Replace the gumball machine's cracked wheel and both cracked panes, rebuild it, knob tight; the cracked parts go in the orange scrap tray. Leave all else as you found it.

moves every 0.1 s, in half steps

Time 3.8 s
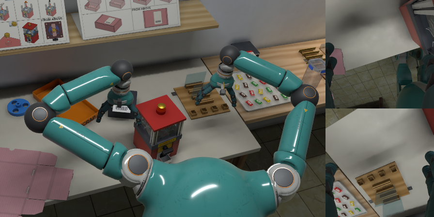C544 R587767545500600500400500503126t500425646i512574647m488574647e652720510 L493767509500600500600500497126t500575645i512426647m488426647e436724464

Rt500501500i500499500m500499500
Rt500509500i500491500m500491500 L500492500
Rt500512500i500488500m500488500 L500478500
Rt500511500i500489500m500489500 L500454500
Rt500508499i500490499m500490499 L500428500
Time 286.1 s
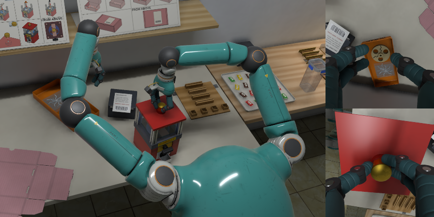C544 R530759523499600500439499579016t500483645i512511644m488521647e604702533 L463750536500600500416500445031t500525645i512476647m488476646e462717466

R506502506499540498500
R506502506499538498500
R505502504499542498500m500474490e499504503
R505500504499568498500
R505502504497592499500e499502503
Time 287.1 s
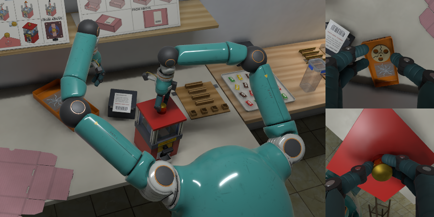C544 R530759525500600501532499595016t500484644i512511644m488522647e604701532 L463750536500600500416500445031t500525645i512476647m488476646e462717466

R507502496497516499500m500473489e503508510
R505502497497516499500e504512511
R505502497497516499500
R507502496497516499500
R507502496498516501500
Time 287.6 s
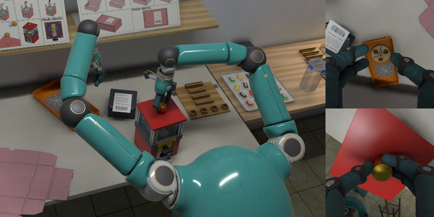C544 R530759525500600501545500589015t500484644i512511644m488521647e604702533 L463750536500600500416500445031t500525645i512476647m488476646e462717466

R506502494498516501500
R506502494499516498500m500475491
R506502494499516498500m500477492
R506502494497516499500
R506502494497514499500i500495499m500475491
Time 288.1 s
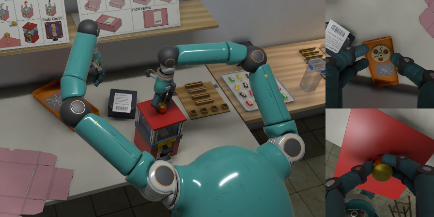C544 R530759525500600501555499583015t500484644i512511644m488522647e604701532 L463750536500600500416500445031t500525645i512476647m488476646e462717466

R506502494497514499500
R505502493498516501500
R505502493498516501500
R505502493497516499500
R505502493497516499500
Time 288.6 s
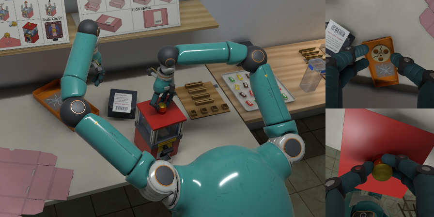C544 R530759525500600501566499576015t500484645i512511645m488522647e604701532 L463750536500600500416500445031t500525645i512476647m488476646e462717466

R505502493497516499500
R502500499500498500500
hold
Ri500496498m500473489
hold
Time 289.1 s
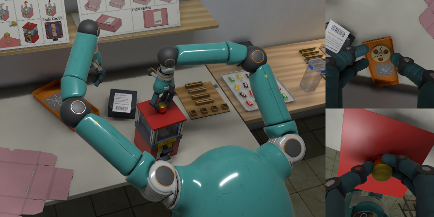C544 R530759525500600502566499575015t500484645i512511645m488521647e604701532 L463750536500600500416500445031t500525645i512476647m488476646e462717466

hold
Ri500496499m500475491
hold
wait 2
Rm500473489
hold
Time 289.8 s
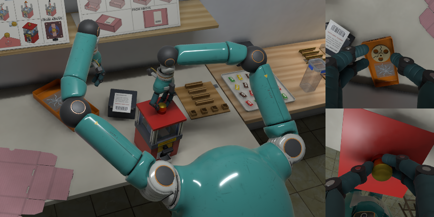C544 R530759525500600501567499575015t500484645i512511645m488521647e604701532 L463750536500600500416500445031t500525645i512476647m488476646e462717466

hold
hold
R503498496497498502500t500517492i500497499m500478492
R503498494497490502500t500507498i500499500m500491498
R505498493497474502500t500499500i500501500m500501500
R505498493497458499500t500498500i500502500m500502500
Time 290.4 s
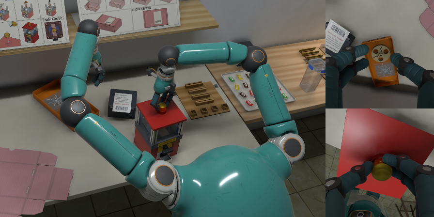C544 R530759525499600500560500580018t500482645i512512645m488522647e604701533 L463750536500600500416500445031t500525645i512476647m488476646e462717466

R505498493497452499500t500497500i500503500m500503500
R505498493500456500500t500497500i500503500m500504500
R504500495500458500500t500494500i500508500m500505500e502504503
R503500496500462500500t500494500i500510501
R502500499500476500500t500496500i500510501m500500499
